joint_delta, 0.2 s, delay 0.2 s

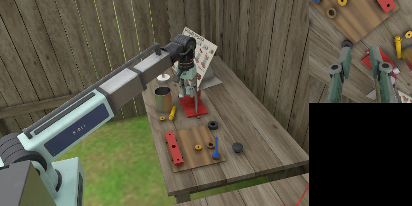R joints 60 99 121 121 0 -98 -21, 394 -604 275, 0 0 -100, 63 77 -1, 30. Torso joints 656. Base. Camera -569 -367 936, 82 -7 -57, -17 -98 -13

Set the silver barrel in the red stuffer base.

R408474519519501523717500 B500500500
